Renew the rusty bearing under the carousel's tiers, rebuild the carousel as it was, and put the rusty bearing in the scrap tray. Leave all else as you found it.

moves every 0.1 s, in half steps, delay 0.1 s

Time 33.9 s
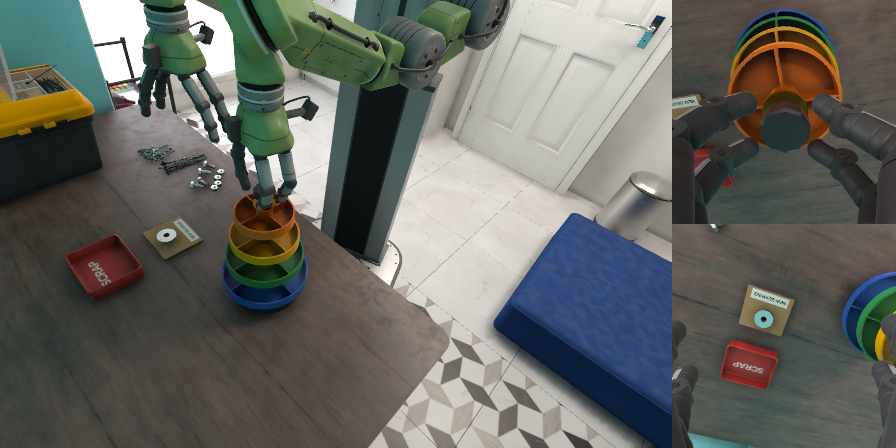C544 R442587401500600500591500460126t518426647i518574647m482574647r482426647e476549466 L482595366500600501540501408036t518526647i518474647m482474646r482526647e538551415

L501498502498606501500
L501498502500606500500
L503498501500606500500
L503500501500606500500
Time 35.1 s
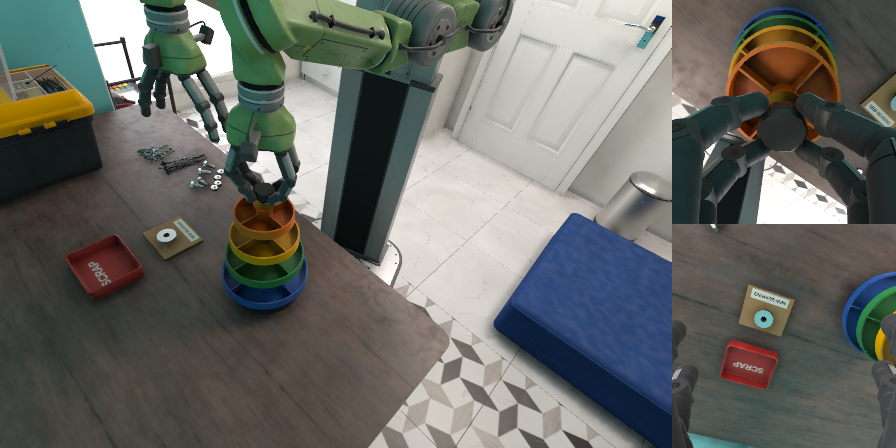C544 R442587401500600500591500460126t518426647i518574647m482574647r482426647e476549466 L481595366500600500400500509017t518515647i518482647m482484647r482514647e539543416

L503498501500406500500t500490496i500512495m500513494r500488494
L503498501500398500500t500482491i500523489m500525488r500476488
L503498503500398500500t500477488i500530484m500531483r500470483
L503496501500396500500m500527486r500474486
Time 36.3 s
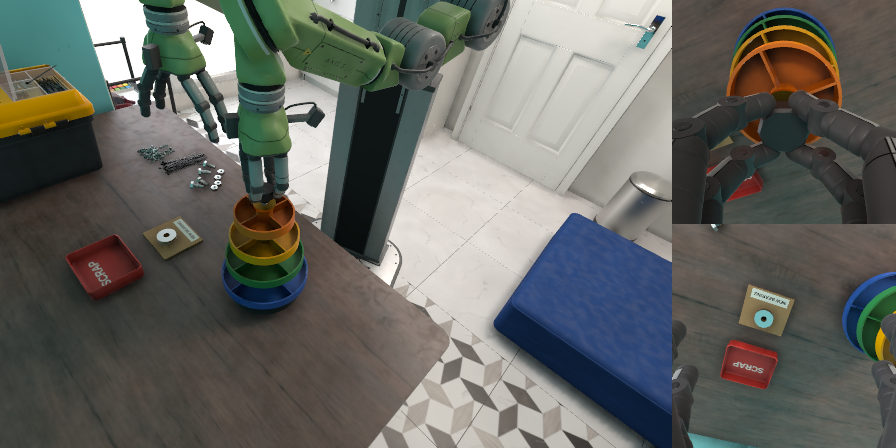C544 R442587401500600500591500460126t518426647i518574647m482574647r482426647e476549466 L481595366500600500553500415007t520510645i518487645m482490645r482509645e538554415

L502496504502396499500
L502496504502398499500
L502496504500398500500
L502496504500398500500
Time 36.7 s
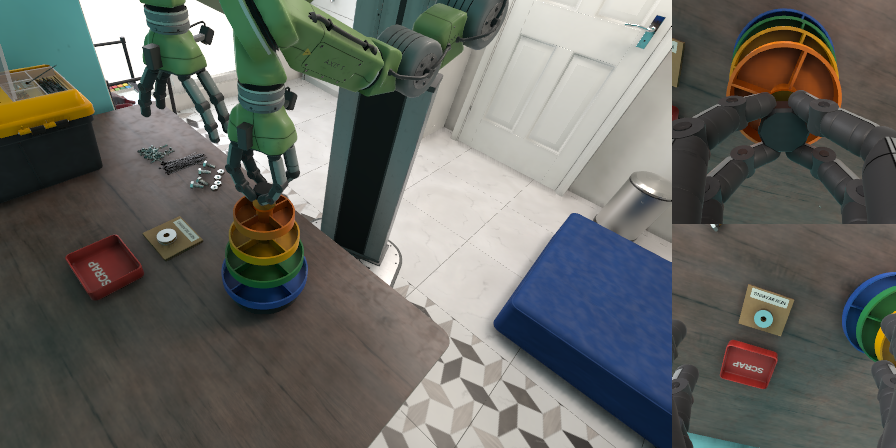C544 R442587401500600500591500460126t518426647i518574647m482574647r482426647e476549466 L482595365500600500597500476007t520510645i518487645m482490645r482509645e537556414

L502496504500396500500
L500496504500396500500
L500496504500398500500
L500496504501398502500
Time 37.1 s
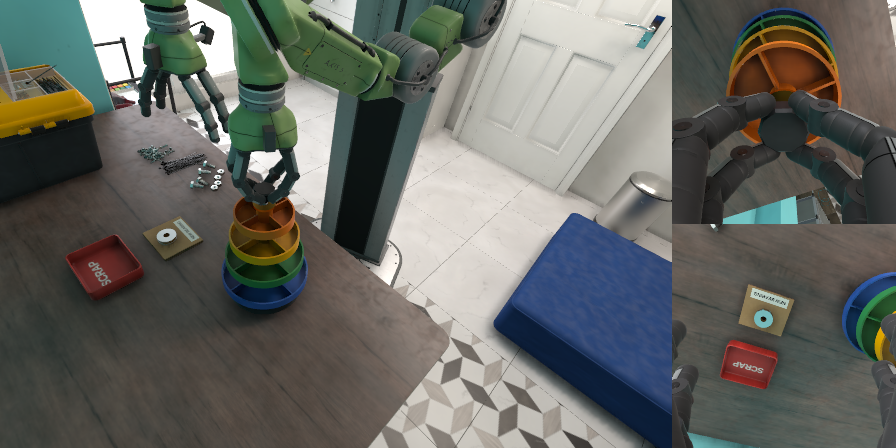C544 R442587401500600500591500460126t518426647i518574647m482574647r482426647e476549466 L482595365500600500586500551007t520510645i518487645m482490645r482509645e536559414

L500496504501398502500
L499498503500398500500
L499496503502422499500
L499490503500462500500
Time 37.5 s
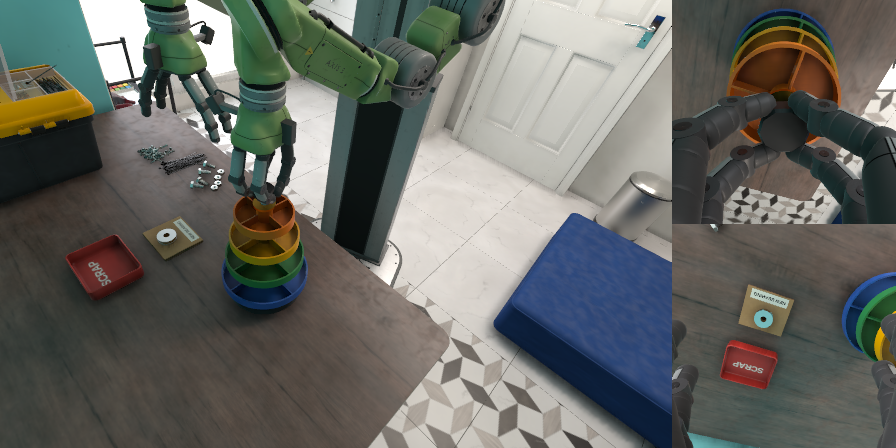C544 R442587401500600500591500460126t518426647i518574647m482574647r482426647e476549466 L482595366500600500528500596007t520510645i518487645m482490645r482509645e536560413

L499490503500490500500
Lt498484492i500525488m500523488r500477488e507474506
Lt498487494i500519491m500517491r500482491e509478505
Le509480505
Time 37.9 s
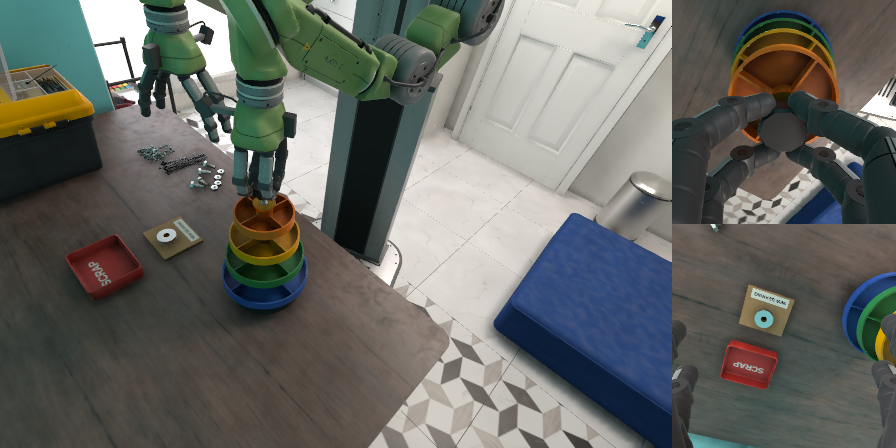C544 R442587401500600500591500460126t518426647i518574647m482574647r482426647e476549466 L481594366500600500519500598008t520510645i518486646m482490645r482509645e536559413

Lt498487494e509480505
Lm500518491e509478505
Le509478505
L505496502
hold
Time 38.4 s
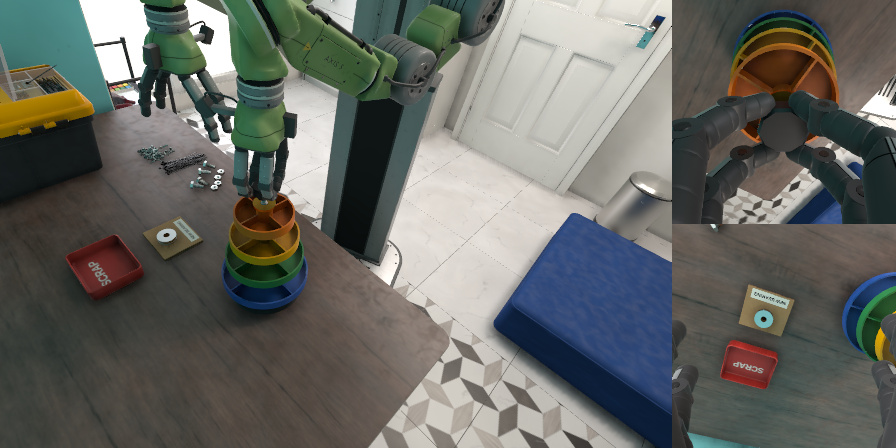C544 R442587401500600500591500460126t518426647i518574647m482574647r482426647e476549466 L481593366500600500519500598008t520510645i518486646m482490645r482509645e536559413

hold
L503498501
hold
L503496501
L503492501
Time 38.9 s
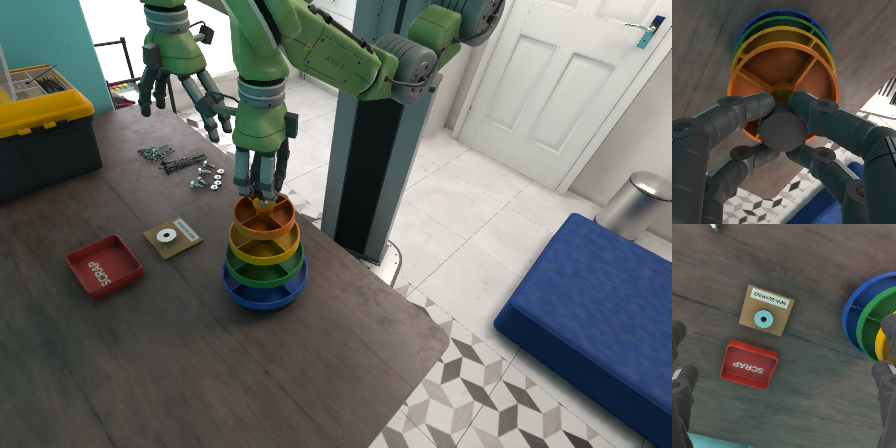C544 R442587401500600500591500460126t518426647i518574647m482574647r482426647e476549466 L482593366500600500519500598008t520510645i518486646m482490645r482509645e536558413

L503486503
L503484503
L503484503
L506490504500506500500
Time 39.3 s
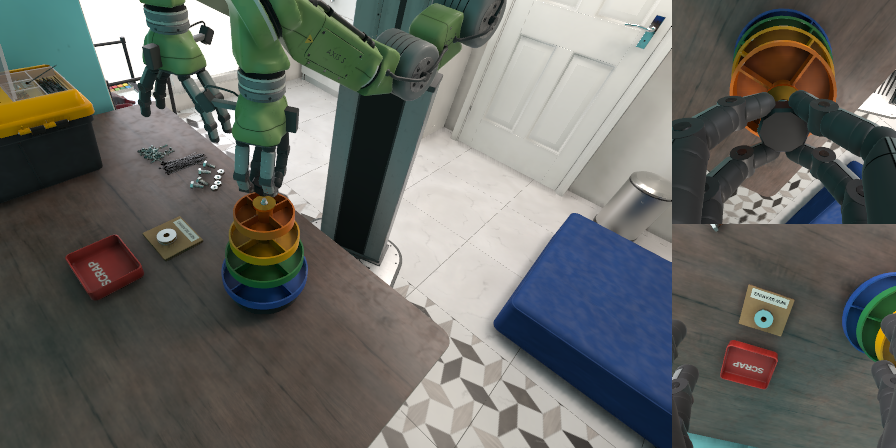C544 R442587401500600500591500460126t518426647i518574647m482574647r482426647e476549466 L482590366500600500519500598008t520510645i518486646m482490645r482509645e536556413

L510496507500514500500
L514498511500528500500
L520498515500542500500
L526498519500552500500
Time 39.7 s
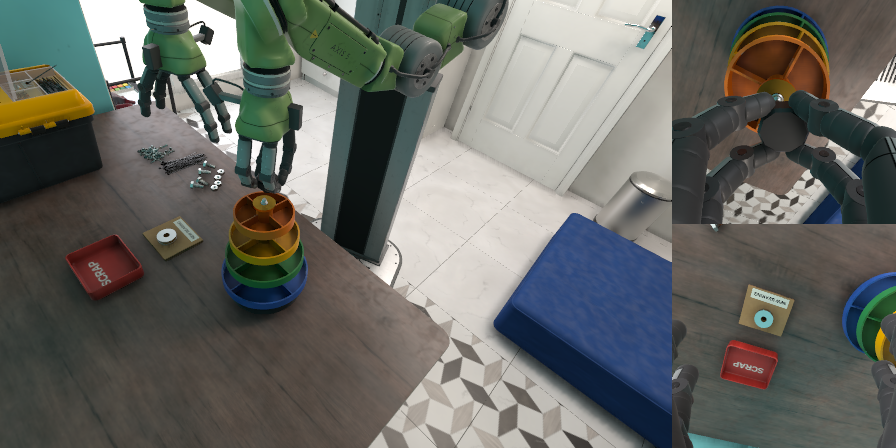C544 R442587401500600500591500460126t518426647i518574647m482574647r482426647e476549466 L484590368500600500538500592008t520510645i518486646m482490645r482509645e539555415

L530498522500560500500t498485492i500523488m500521489r500479489
L530500524500564500500t498483491i500526487m500524487r500476487
L530502524500566500500t498481490i500529485m500526485r500473485
L531508525500564500500
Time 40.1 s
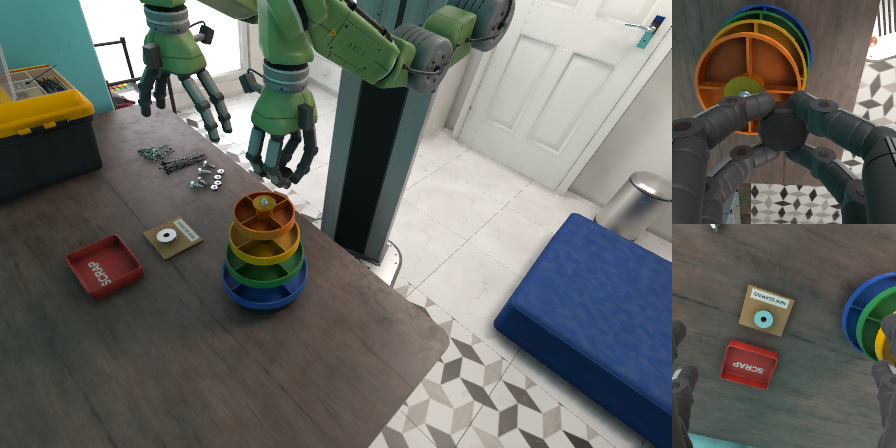C544 R442587401500600500591500460126t518426647i518574647m482574647r482426647e476549466 L490590372500600500576500565007t520510645i518486645m482490645r482509645e545555420

L531516525500564500500
L530526524502564499500
R504498500t500503500i500497500m500497500r500503500 L530538524502564499500
R508500494t500503501i500496501m500496501r500504501 L533554525500564500500
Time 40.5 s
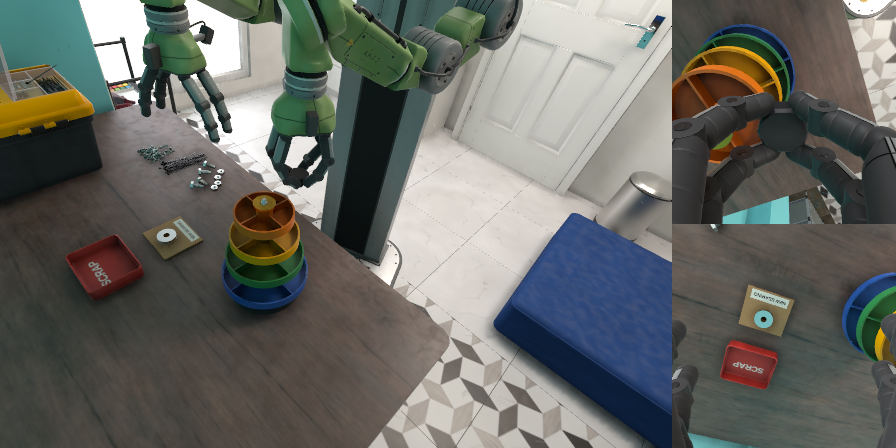C544 R442587401500600500591500460126t518427647i518573647m482573647r482427647e476549466 L497596378500600500598500522007t520510645i518486645m482490645r482509645e551559426

R517500488t500511503i500484504m500484504r500516504 L534568526500564500500
R532502474t500502500i500499500m500499500r500501500 L531584525500560500500
R548506461t500508502i500488503m500488503r500512503e508496479 L529598526500556500500
R563506445t500496498i500505497m500505497r500495497 L529602524500554500500
